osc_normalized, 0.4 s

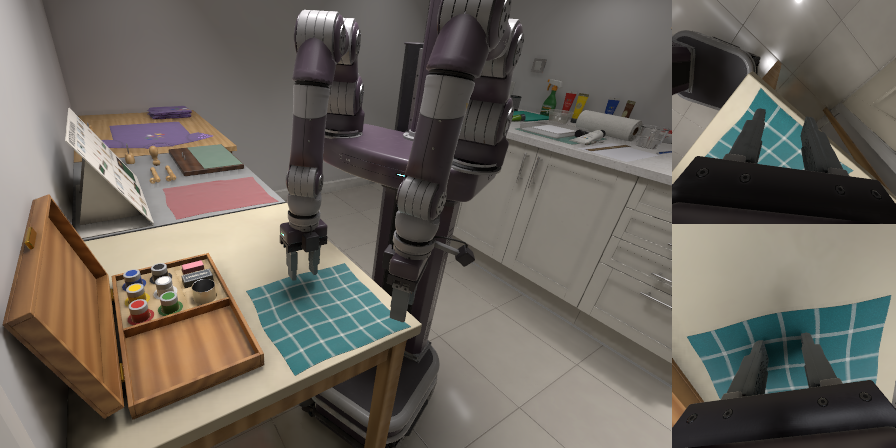R 377 -48 38, 0 -1 -100, -91 42 0, 42. L 386 209 82, -1 0 -100, 98 17 -1, 45. Base. Camera 909 404 532, -73 -50 -47, -59 80 6

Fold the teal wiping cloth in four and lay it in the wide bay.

[-0.017, 0.028, -0.064, 0.008, 0.001, 0.008, 0.10, 0.160, -0.210, -0.105, -0.003, 0.004, -0.445, 0.11, 0.000, 0.000, 0.000]
